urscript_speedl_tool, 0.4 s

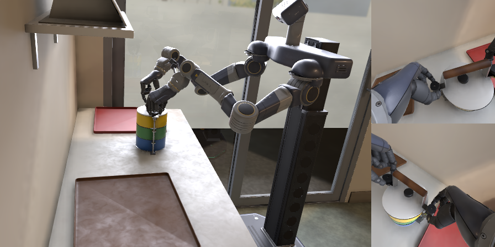R -122 510 1528, 11 97 -22, -92 1 -39, 15, tips 14 26 124, 15 69 125, 7 43 67, -9 40 60, -22 40 54. L -85 508 1362, -10 97 24, 92 0 39, 15, tips 17 -25 125, 15 -67 125, 7 -44 66, -10 -41 59, -22 -40 53. Base. Camera 706, 3 37 93, 100 -9 0

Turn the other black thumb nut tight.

speedl(in_tool([-0.004, 0.001, -0.001, 0.26, 0.01, -0.99]), a=5) # right
rq_move(224) # right
set_thumb([0.004, 0.011, 0.000]) # right
set_index([0.000, 0.003, 0.000]) # right
set_middle([-0.002, 0.000, 0.013]) # right
set_ring([-0.002, 0.000, 0.014]) # right
set_little([0.002, -0.003, 0.011]) # right
speedl(in_tool([0.002, 0.001, -0.001, 0.28, -0.01, -0.99]), a=5) # left
rq_move(255) # left
set_thumb([-0.003, -0.015, 0.000]) # left
set_index([0.000, 0.010, 0.003]) # left
set_middle([-0.002, 0.000, 0.020]) # left
set_ring([0.000, 0.003, 0.017]) # left
set_little([0.000, 0.003, 0.015]) # left
set_base([0.000, 0.000, 0.000])
